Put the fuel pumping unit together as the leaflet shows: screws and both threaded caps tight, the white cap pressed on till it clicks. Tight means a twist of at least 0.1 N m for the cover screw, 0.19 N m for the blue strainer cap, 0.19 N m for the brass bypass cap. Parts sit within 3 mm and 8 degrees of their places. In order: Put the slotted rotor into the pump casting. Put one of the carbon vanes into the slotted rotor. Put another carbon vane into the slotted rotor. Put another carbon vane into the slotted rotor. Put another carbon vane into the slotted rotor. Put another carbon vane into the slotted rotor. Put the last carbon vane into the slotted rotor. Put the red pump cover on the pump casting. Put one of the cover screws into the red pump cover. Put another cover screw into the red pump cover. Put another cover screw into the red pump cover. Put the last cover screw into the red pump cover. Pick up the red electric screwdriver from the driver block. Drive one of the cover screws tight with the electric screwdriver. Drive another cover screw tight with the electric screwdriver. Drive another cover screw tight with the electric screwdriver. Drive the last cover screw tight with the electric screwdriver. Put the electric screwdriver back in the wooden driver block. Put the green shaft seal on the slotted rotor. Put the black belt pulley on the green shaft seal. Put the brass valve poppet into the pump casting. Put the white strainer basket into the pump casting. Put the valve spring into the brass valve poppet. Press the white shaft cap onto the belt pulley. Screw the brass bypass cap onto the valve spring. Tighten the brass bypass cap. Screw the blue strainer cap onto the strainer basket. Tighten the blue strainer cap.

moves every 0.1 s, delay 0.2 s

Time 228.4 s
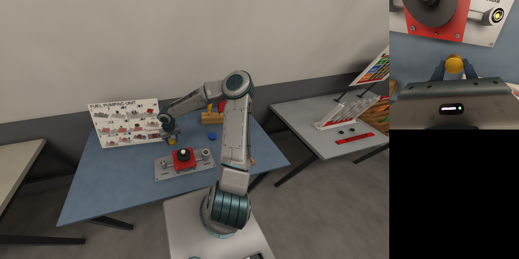C549 R465668365499600499420499440044e539563353

R486498452499461500500
R490504462500469500500
R494508475500478500500
R497506488499488500500
hold
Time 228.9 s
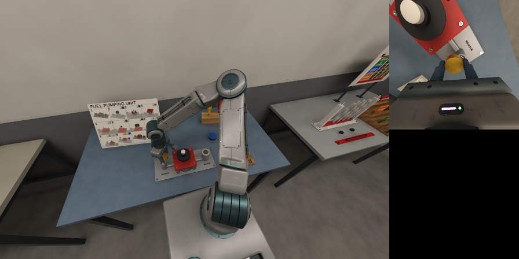C549 R458667340499600499477499403044e533564356

R500500500
hold
hold
hold
hold
hold
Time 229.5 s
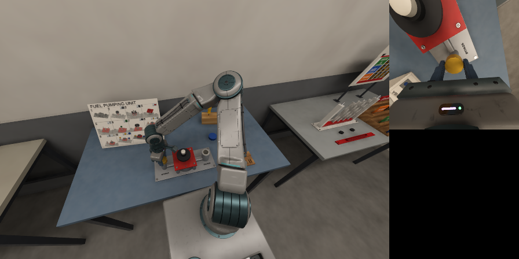C549 R458669338499600498483498401044e532565356

hold
R498503500
R496507500
R496508501
R496506501
R498504500
R499503500
R500502500
